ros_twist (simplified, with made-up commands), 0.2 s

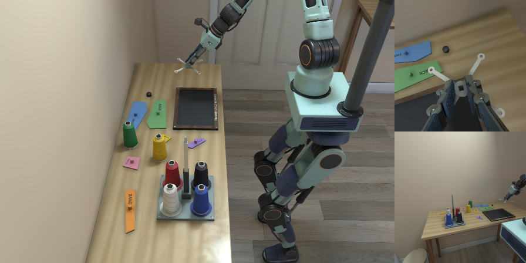R 493 -247 168, 58 -4 -81, -7 -100 0, 20. Base. Camera 446 1174 1057, 1 -74 -67, -100 -1 1

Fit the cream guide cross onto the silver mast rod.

twist: {linear: {x: 0.056, y: 0.218, z: 0.069}, angular: {x: 0.00, y: 0.00, z: 0.00}}
gripper: {position: 0.000}
cmd_vel: {linear: {x: 0.000, y: 0.000}, angular: {z: 0.00}}
